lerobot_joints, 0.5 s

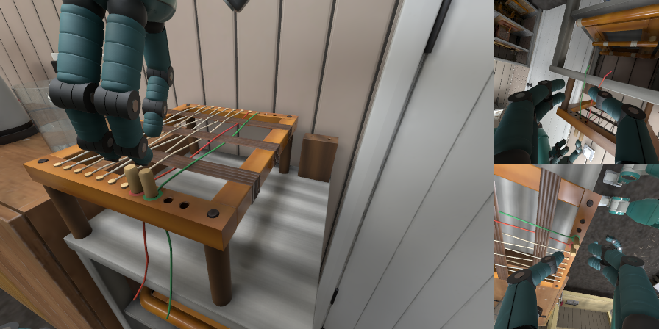R joints 101 18 -65 98 86 -88 -92, 344 147 210, -4 18 -98, -98 -21 0, 35, tips 0 -28 145, 12 25 146, -12 25 147. L joints 42 81 -115 121 73 55 -116, 225 217 13, 60 -74 -30, 71 67 -22, 35, tips 0 27 145, 12 -25 146, -12 -25 146. Torso joints 451. Base. Head 12 30. Camera 194 19 279, 85 18 -50, 21 -98 0
{"right_j1.pos": 100.9, "right_j2.pos": 17.6, "right_j3.pos": -65.0, "right_j4.pos": 97.9, "right_j5.pos": 86.1, "right_j6.pos": -88.3, "right_j7.pos": -92.2, "right_grip.pos": 28, "right_thumb_x.pos": 0.0, "right_thumb_y.pos": -27.6, "right_thumb_z.pos": 145.4, "right_index_x.pos": 11.5, "right_index_y.pos": 24.7, "right_index_z.pos": 146.4, "right_middle_x.pos": -11.5, "right_middle_y.pos": 24.6, "right_middle_z.pos": 146.6, "left_j1.pos": 41.6, "left_j2.pos": 80.8, "left_j3.pos": -114.6, "left_j4.pos": 121.1, "left_j5.pos": 73.0, "left_j6.pos": 55.1, "left_j7.pos": -115.6, "left_grip.pos": 27, "left_thumb_x.pos": 0.0, "left_thumb_y.pos": 26.7, "left_thumb_z.pos": 145.2, "left_index_x.pos": 11.5, "left_index_y.pos": -25.1, "left_index_z.pos": 146.1, "left_middle_x.pos": -11.5, "left_middle_y.pos": -25.0, "left_middle_z.pos": 146.4, "t1.pos": 451.3, "forward.pos": 0.0, "left.pos": 0.0, "turn_left.pos": 0.0, "pan.pos": 12.0, "tilt.pos": 30.0}

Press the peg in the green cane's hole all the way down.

{"right_j1.pos": 96.0, "right_j2.pos": 28.8, "right_j3.pos": -56.8, "right_j4.pos": 113.4, "right_j5.pos": 89.9, "right_j6.pos": -85.9, "right_j7.pos": -88.8, "right_grip.pos": 28, "right_thumb_x.pos": 0.0, "right_thumb_y.pos": -26.3, "right_thumb_z.pos": 145.1, "right_index_x.pos": 11.5, "right_index_y.pos": 24.3, "right_index_z.pos": 146.7, "right_middle_x.pos": -11.5, "right_middle_y.pos": 25.1, "right_middle_z.pos": 146.5, "left_j1.pos": 41.5, "left_j2.pos": 80.7, "left_j3.pos": -114.6, "left_j4.pos": 120.9, "left_j5.pos": 73.0, "left_j6.pos": 55.1, "left_j7.pos": -115.5, "left_grip.pos": 27, "left_thumb_x.pos": 0.0, "left_thumb_y.pos": 27.3, "left_thumb_z.pos": 144.9, "left_index_x.pos": 11.5, "left_index_y.pos": -25.6, "left_index_z.pos": 146.1, "left_middle_x.pos": -11.5, "left_middle_y.pos": -25.3, "left_middle_z.pos": 146.4, "t1.pos": 451.5, "forward.pos": 0.0, "left.pos": 0.0, "turn_left.pos": 0.0, "pan.pos": 12.0, "tilt.pos": 30.0}
